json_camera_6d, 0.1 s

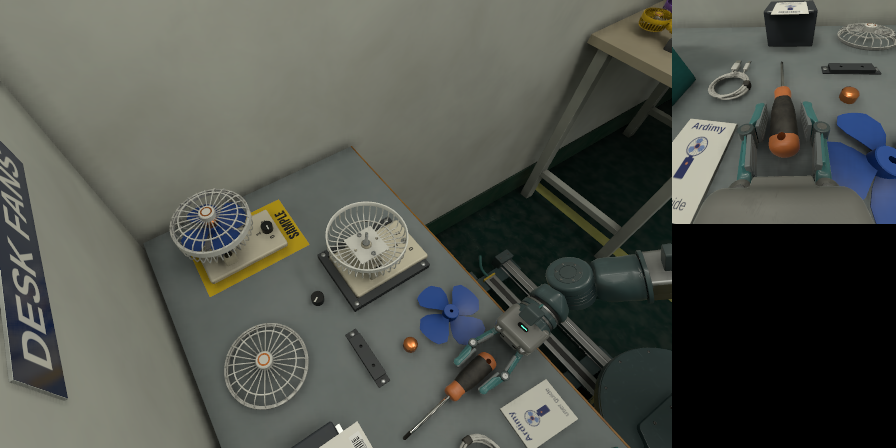R 233 252 664, -75 65 -5, -59 -65 48, 43. Base. Camera 1518, -4 -57 -82
{"arm": {"position": [0.233, 0.252, 0.664], "rotation": [-0.281, -0.388, -0.878, -0.593, -0.649, 0.477], "gripper": 0.043}, "base": [0.000, 0.000, 0.000]}

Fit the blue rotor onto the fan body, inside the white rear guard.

{"arm": {"position": [0.232, 0.246, 0.656], "rotation": [-0.280, -0.389, -0.878, -0.593, -0.649, 0.477], "gripper": 0.043}, "base": [0.000, 0.000, 0.000]}
